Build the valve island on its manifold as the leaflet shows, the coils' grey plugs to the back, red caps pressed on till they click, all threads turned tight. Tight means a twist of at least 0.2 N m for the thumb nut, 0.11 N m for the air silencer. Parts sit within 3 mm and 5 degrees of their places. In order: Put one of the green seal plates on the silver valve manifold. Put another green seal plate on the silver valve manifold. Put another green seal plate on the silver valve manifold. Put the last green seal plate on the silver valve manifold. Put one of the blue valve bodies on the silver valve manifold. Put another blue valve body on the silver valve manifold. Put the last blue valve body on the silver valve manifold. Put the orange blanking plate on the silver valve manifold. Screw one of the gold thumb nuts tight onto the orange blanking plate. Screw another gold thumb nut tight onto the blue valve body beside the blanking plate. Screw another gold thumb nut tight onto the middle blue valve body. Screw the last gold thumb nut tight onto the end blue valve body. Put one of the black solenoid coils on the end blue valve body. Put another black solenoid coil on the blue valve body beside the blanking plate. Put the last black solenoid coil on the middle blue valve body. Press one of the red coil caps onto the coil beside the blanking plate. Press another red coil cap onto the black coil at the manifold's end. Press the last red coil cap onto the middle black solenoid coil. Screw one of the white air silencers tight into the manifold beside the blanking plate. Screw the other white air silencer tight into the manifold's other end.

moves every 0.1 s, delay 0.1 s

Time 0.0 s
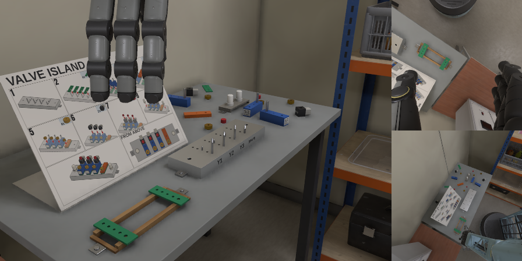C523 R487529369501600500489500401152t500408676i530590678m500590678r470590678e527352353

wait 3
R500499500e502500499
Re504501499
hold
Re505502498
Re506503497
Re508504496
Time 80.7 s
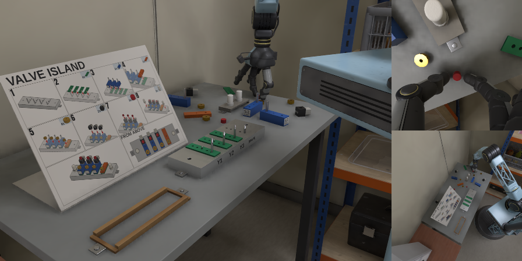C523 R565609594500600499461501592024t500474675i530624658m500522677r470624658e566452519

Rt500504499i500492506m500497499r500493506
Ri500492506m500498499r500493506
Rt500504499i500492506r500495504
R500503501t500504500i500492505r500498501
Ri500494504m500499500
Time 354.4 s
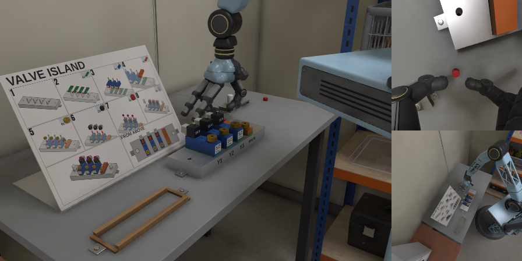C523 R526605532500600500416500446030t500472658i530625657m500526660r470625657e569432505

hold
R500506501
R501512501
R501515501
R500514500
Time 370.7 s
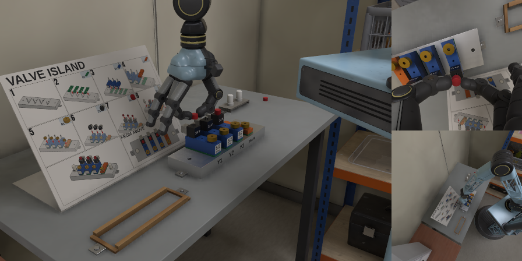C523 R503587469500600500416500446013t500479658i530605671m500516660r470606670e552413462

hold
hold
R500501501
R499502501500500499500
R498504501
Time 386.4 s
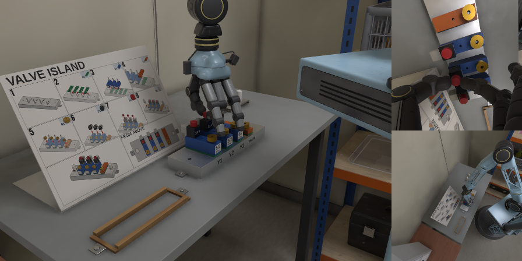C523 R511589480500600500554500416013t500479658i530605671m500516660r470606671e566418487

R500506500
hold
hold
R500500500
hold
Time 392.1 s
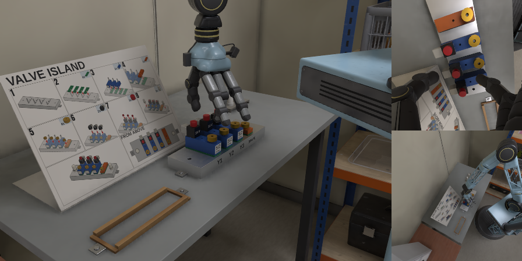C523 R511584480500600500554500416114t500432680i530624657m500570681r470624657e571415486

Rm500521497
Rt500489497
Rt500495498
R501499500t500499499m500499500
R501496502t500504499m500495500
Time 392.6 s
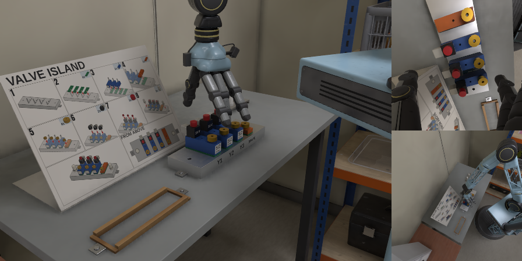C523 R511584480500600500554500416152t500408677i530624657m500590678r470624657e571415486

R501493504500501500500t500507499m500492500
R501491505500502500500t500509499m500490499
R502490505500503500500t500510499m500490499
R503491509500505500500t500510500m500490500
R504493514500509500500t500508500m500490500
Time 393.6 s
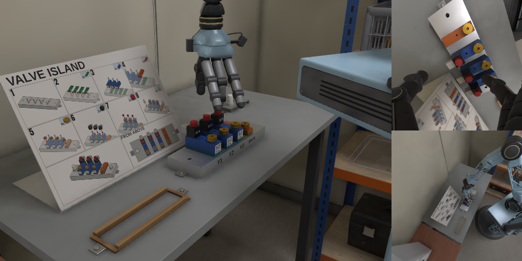C523 R514578492500600500529500404103t500431676i530624657m500558678r470624657e579412486

R506500523500516500500t500509500m500488500
R507501524500516500500t500509500m500488500
R507501524500516500500t500509500m500489500
R507502523500516500500t500509500m500489500
R506502523501516500500t500509500m500489500
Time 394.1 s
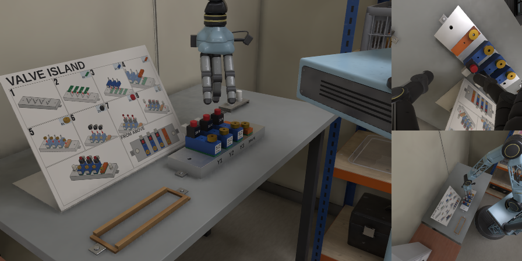C523 R518578504500600499501499400074t500443676i530624657m500541678r470624657e581413489

R506501523501516500500t500509500m500488500
R507501523500516500500t500510500m500489500
R507502523500516500500t500511500m500495500
R507502524500516500500t500512500m500496500
R506501523500516500500t500512500
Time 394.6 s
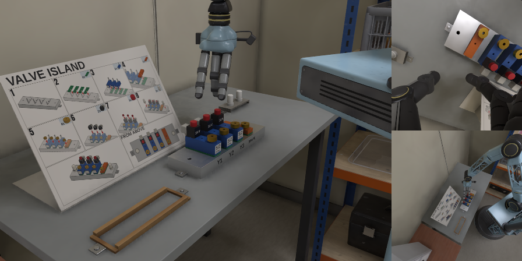C523 R521579515500600500473499404047t500457676i530624657m500528678r470624657e582414492

R507501523500516500500t500512500
R507502523501516500500t500503499m500496499
R506502523501516500500t500510497i500496503m500483495r500496504
R506502523500516500500t500503500i500501500m500501500r500501500
R507502524500516500500t500504500m500505501
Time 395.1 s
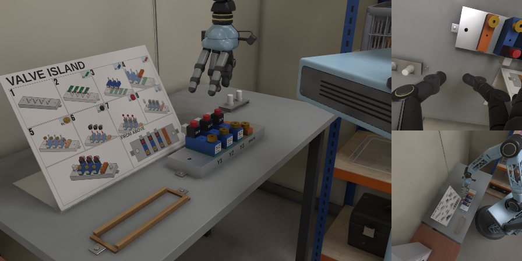C523 R524580527500600500447500415024t500470675i530622659m500518676r470623658e583416494

R507502523500516500500
R506501523500515500500
R507502523500515500500
R507503524501516500500
R506503523501516500500
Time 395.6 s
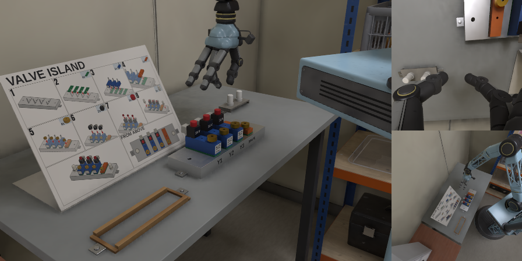C523 R527581539500600500426500433032t500471675i530624657m500526678r470624658e583419498

R506502523500516500500
R507503523500516500500
R507504523500516500500
R506506521500516500500
R506506522501516500500
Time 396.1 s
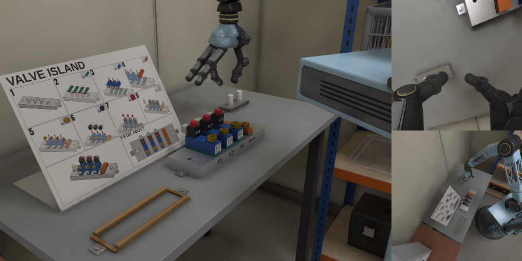C523 R530583550500600499410500456032t500471675i530624657m500526678r470624658e582422502

R506507522501516500500
R505508520501515500500
R505511518500515500500
R505512518500514500500
R505511516500513500500
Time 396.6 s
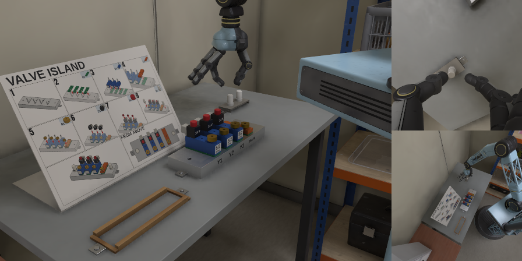C523 R533588560500600500402500482032t500471675i530624657m500526678r470624658e580427506

R504511513500511500500
R503510509501508500500
R501510505
R500510503501502500500
R501510502
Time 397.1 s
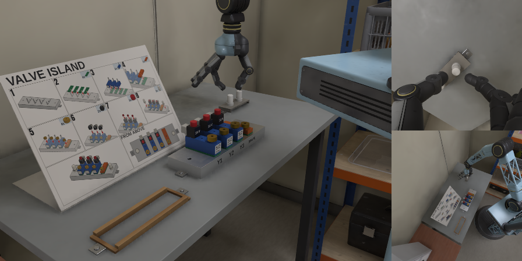C523 R534593564500600500400500494032t500471675i530624657m500526678r470624658e577432509

R501506501500501500500
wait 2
R500500500
hold
R500503500
R501510500
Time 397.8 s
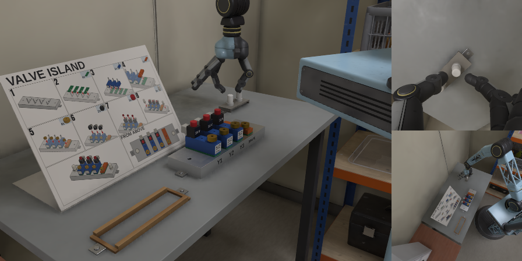C523 R534595565500600500400500495032t500471675i530624657m500526678r470624658e577433510

R501515500
R500516501
R500512500t500502501m500498501
R500508500t500504501m500496501
Rm500495500
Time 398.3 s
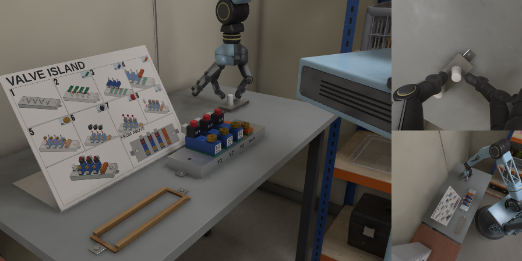C523 R534601565500600500400500495031t500471676i530624657m500526678r470624658e575437513

Rt500505500m500494500
Rt500506500m500494500
Rt500506500m500495500
Rt500506500m500494500
Rt500502499m500496498r500501499
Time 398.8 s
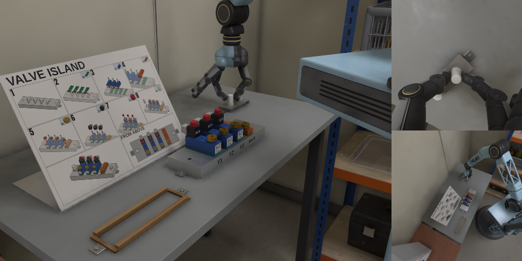C523 R534602565500600500400500495018t500478676i530624657m500519679r470624658e575437513

Rt500504498i500497503m500492497r500499501
Rt500507497i500493506m500487495r500495504
Ri500493506r500491507
Rt500508497i500492506m500487495r500492507
Ri500492506r500492506
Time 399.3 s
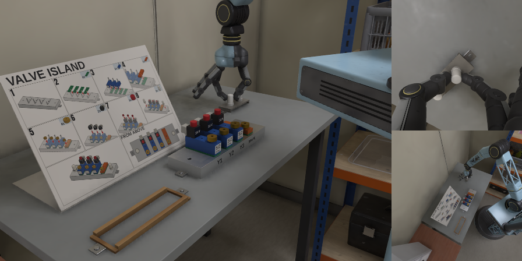C523 R534602565500600500400500495016t500479676i530618662m500518678r470617664e575437513

R500499500i500492506r500492505
R500492499i500492505r500492505
R501483496i500492505r500492505
R503479481500501500500i500492505r500492505
R505482464i500492505r500493504
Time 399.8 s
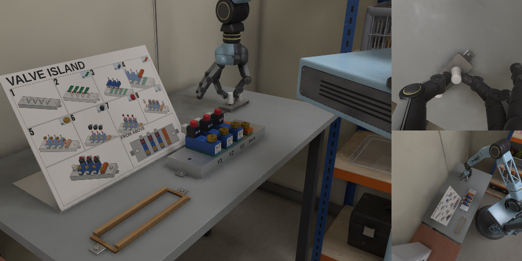C523 R534598564500600500400500495015t500479676i530606671m500518678r470605672e577433510

R505488451500502500500
R506492446500503500500
R507494444499503500500r500498501
R507494444499502500500
R507495444499502500500
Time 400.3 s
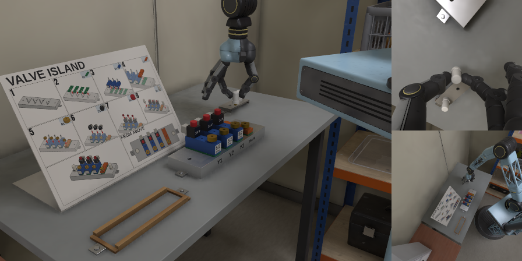C523 R537592539500600500400500499015t500479676i530599675m500518678r470599675e575420496

R507496444499502500500
R506498446499503499500
R506500450
R504505463
R503510478500501500500
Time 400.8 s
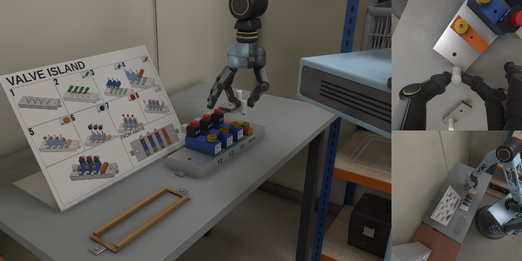C523 R541591512500600500400500503015t500479676i530599675m500518678r470598675e571414484

R502509491
R500505497
R499500500499500500500
hold
hold
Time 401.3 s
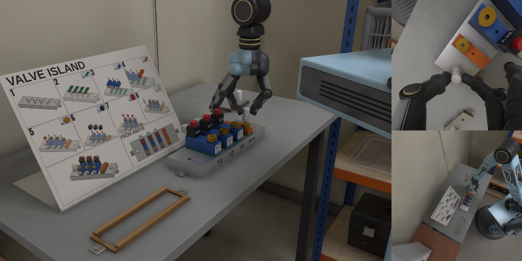C523 R541594509500600500400500504015t500479676i530599675m500518678r470598675e569415484

hold
R501502500499500501500
R501504501
R502505501
R500505500
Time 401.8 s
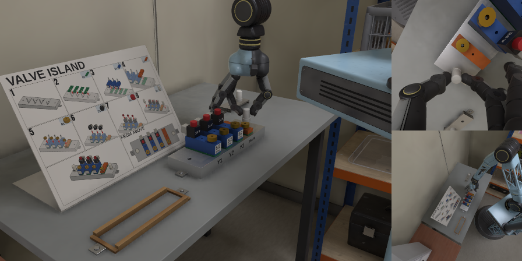C523 R541595509499600499400500504015t500479676i530599675m500518678r470598675e570416486

R500505499
R500504500
R500503500
R500502500
R500500500
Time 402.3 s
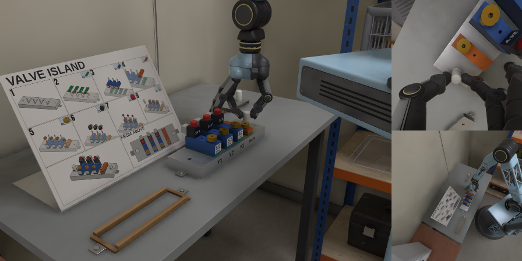C523 R541597509499600499400499504015t500479676i530599675m500517678r470598675e569417487

hold
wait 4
R500500501500512500500t500507498m500489496r500499500
R500500501500524500500t500503499m500495498
R500500500500531499500t500499500m500500501r500501500
R500500499499529499500m500501500r500501500
